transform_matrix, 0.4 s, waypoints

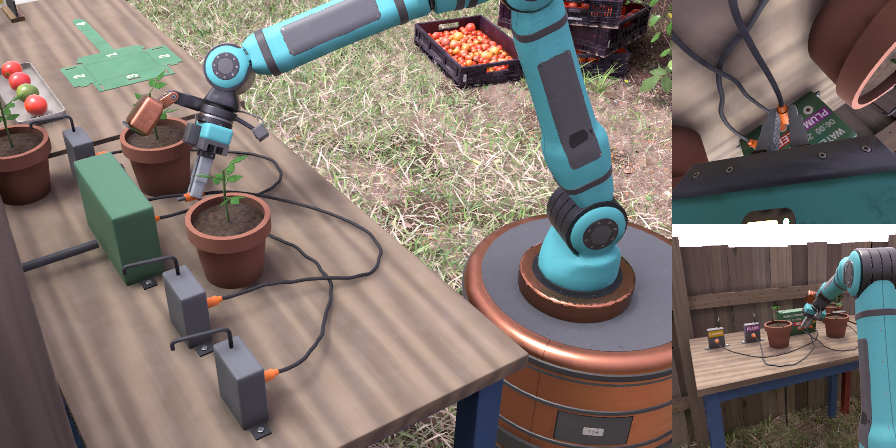R 849 -283 885, 55 22 -81, 21 90 39, 13. Camera 1392 873 1661, -49 -66 -57, -79 61 -2
matrix: -0.810 0.210 0.547 0.849 0.382 0.897 0.222 -0.283 -0.444 0.389 -0.807 0.885; gripper: 0.013

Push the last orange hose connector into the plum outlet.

matrix: -0.846 0.109 0.522 0.889 0.309 0.898 0.314 -0.289 -0.435 0.427 -0.793 0.882; gripper: 0.000
